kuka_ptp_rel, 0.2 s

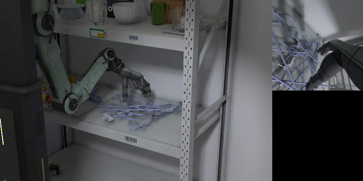R joints 9 12 110 -31 -90 3, 576 -190 109, -21 -35 -91, 87 -49 -1, 115, tips 19 -11 148, 30 124 150, 8 124 150, -13 49 79. Torso joints 607. Base. Camera -1274 -1101 901, 84 41 -35, 44 -90 -1

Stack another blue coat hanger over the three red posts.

PTP_REL {A1 3.53, A2 -1.03, A3 1.28, A4 1.70, A5 1.64, A6 -6.46}
GRIP(114.9)
